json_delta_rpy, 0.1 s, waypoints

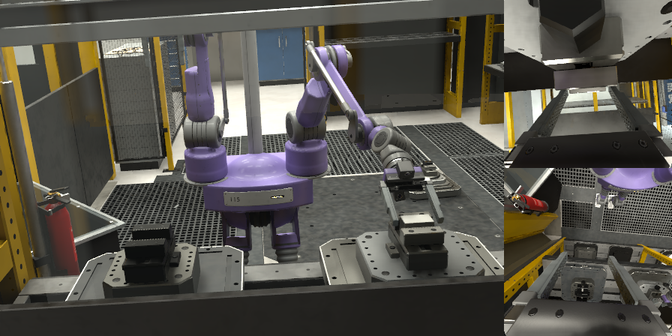R 341 -223 1338, 0 0 -100, 0 100 0, 80. L 805 325 1049, 93 0 -37, 0 100 -1, 80. Camera 1866 12 1531, -95 -1 -32, 1 100 -6

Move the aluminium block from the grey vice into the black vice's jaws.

{"right": {"position": {"x": 0.2, "y": 0.0, "z": 0.2}}, "left": {"position": {"x": 2.1, "y": 0.1, "z": -4.1}, "rotation": {"roll": 0.0, "pitch": 0.1, "yaw": -0.5}, "grip": 0.50}}
